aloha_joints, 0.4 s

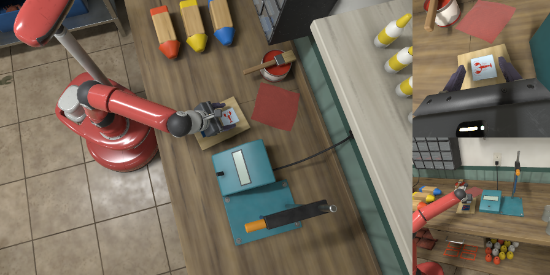R joints -7 12 0 71 39 64 126, 609 201 909, 44 63 -64, 82 -58 -1, 75. Torso joints 174. Camera 704 -98 1866, -12 19 -97, 87 50 -1
[-0.130, 0.207, 0.001, 1.239, 0.682, 1.118, 2.201, 0.68, 0.174]

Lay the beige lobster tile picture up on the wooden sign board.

[-0.390, 0.335, -0.056, 1.036, 0.349, 0.989, 2.716, 0.37, 0.174]
